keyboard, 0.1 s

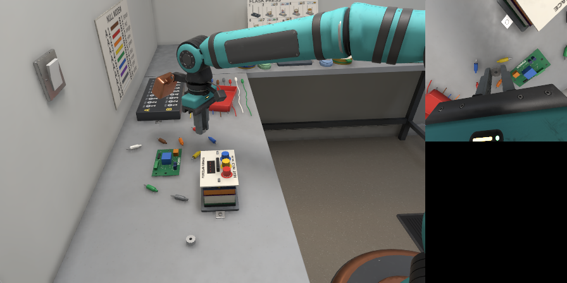R -49 473 779, 0 100 0, -56 0 -83, 21. Base. Camera 1372, -2 56 83, 100 4 0

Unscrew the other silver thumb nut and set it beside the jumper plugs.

> a4 f16 w10 q2 x4
